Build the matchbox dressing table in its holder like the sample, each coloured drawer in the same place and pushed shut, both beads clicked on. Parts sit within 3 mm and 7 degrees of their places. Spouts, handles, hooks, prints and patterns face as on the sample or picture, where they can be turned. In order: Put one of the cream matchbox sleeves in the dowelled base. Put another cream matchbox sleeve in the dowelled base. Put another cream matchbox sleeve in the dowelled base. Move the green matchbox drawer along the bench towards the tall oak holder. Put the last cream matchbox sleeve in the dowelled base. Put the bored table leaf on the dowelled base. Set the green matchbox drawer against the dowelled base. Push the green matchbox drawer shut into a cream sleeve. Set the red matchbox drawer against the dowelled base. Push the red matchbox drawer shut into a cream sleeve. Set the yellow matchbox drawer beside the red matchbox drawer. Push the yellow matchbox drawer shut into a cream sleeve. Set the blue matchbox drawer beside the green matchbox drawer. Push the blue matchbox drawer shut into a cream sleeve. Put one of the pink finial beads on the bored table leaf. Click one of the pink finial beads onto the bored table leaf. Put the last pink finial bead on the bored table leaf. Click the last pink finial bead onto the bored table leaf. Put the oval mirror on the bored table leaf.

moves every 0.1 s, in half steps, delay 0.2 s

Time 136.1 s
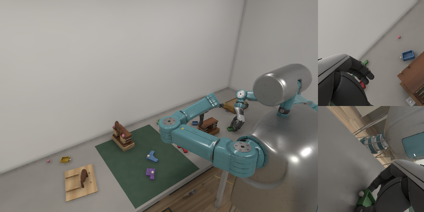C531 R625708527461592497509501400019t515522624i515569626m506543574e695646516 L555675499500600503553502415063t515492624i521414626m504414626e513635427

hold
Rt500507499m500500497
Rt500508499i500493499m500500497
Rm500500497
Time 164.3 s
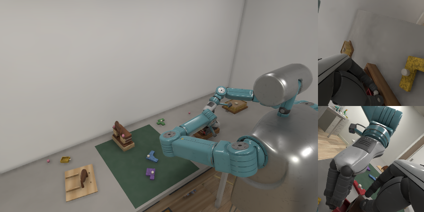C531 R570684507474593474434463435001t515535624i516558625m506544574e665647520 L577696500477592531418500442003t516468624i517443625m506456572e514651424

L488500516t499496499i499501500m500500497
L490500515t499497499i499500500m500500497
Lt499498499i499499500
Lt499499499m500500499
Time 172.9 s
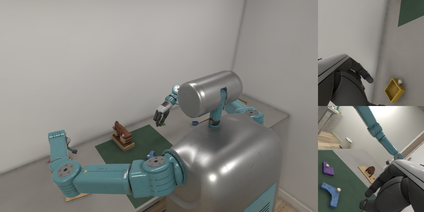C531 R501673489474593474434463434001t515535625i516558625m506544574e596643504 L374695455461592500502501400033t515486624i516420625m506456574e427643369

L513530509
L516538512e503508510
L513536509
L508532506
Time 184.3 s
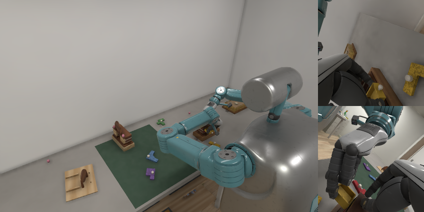C531 R571684507473593473435462434000t515538623i516558625m506544574e661648510 L579690497478592533418500443016t515475624i515432626m507455563e511648426

Rt499493502 L494502505
L494500508501500498500
L494500508
Rt499492502 L494500508
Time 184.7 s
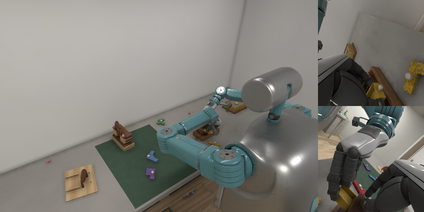C531 R571684507473593473435462434000t515537624i516558625m506544574e661648510 L578690498477592533418500443016t515475624i515432626m507455563e511648426

hold
Rt499492502
hold
Rt499491502
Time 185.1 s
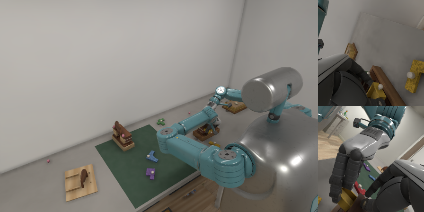C531 R571684507473593473435462434000t515537624i516558625m506544574e661648510 L578690499478592533418501443016t516475624i515432626m507455563e511648426

hold
L493502507
L488502513
Rt500491502 L487500518
L487500518t499483496
Rt500490502
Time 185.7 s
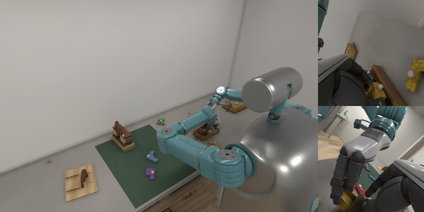C531 R571684507473592473435462434000t515536624i516558625m506544574e661648510 L577690499478592533418501443016t516475624i515432626m507455563e511648426

hold
hold
Lt500487497i501513497
Lt500496499i500505499
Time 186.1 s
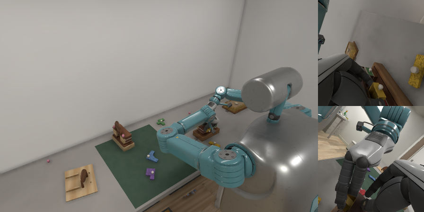C531 R571684507473592473435462434000t515536624i516558625m506544574e661648510 L576690501478592533418501443016t516475624i515432626m507455563e511648426

Rt499490502 L499502502t500501500i500499500
L501502498t500501500
L505502489499500502500t500502500i501498500
L514502480t500502500i500498500
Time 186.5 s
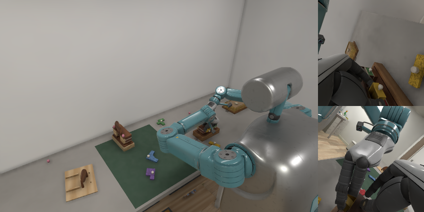C531 R571684507473592473435462434000t515536624i516558625m506544574e661648511 L576690501478592533418501443018t516476624i515431626m507455563e511648426

L517502476499500502500t500505500i500495500m500500502
L516504477m500501506
Rt499490501 L510502485
Li500499500m500500506
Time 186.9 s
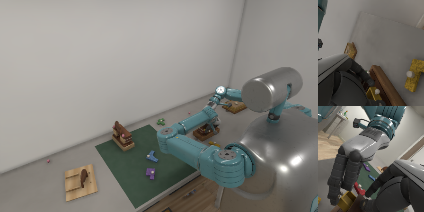C531 R571684507473592473435462434001t515535625i516558625m506544574e661648511 L578690498477592533418500443022t516478625i515428626m507455563e511648426

Lm500500506
hold
Lm500500504
Rt499492502
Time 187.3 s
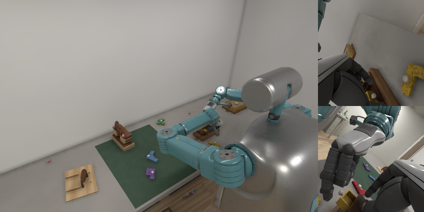C531 R571684507473593473435462434002t515534624i516558625m506544574e661648511 L579691496477592533418500443026t515482625i515424626m507456572e511649426

Lt500495500i500506500
L499502504t500489500i500512500
L498502506t499488500i500513500
L498502506t500490500i500508500
Rt498492502 L498500506t500496500i500505500
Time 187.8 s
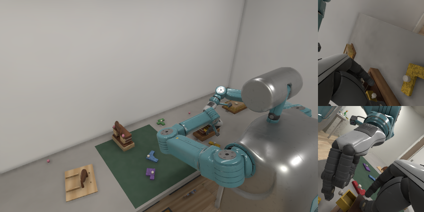C531 R571684507473593473435462434002t515534624i516558625m506544574e661648511 L579691496477592533418500443020t516478625i515429626m507456574e511649426

L498500506t500499499i500504499
Rt498493502 L498500506t500499500i500501500
L495502507
L494500508i500499500
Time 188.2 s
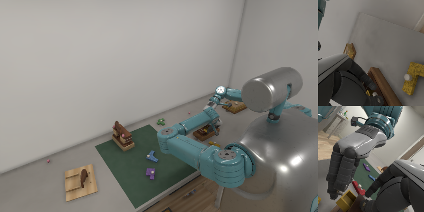C531 R571684507473593473435462434002t515535624i516558625m506544574e661647511 L579691497477592533418500443007t515469624i515438626m507456574e512649426

L493500510498500499500e498490503
L491500513
L488500513
Rt499492502 L486500517
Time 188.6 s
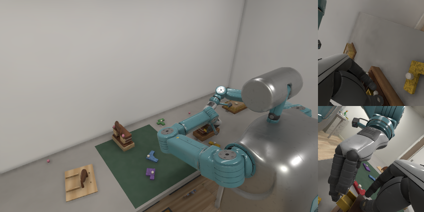C531 R571684507473593473435462434001t515535625i516558625m506544574e661648511 L578691498478592532418500443006t516468625i516438626m507456574e512648426

L484500518t498499499
L486500520i499501499
L487502518
L488502516
